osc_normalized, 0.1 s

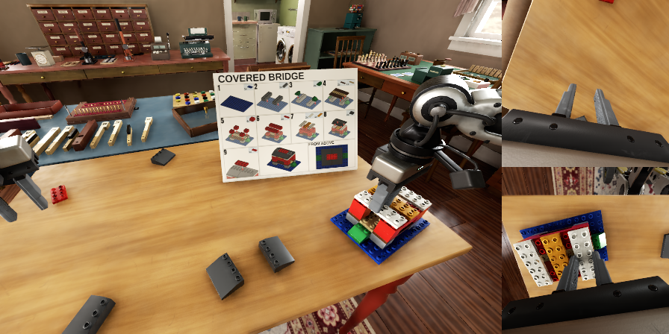R 324 -358 93, 0 0 -100, -24 97 0, 25. L 473 296 122, 0 0 -100, 40 -92 0, 33. Base. Camera 123 -24 408, 76 -22 -62, -28 -96 0

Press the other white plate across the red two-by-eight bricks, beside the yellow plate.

[0.000, 0.000, 0.000, 0.000, 0.000, 0.000, 0.72, 0.000, 0.000, 0.000, 0.000, 0.000, 0.000, 0.41, 0.000, 0.000, 0.000]
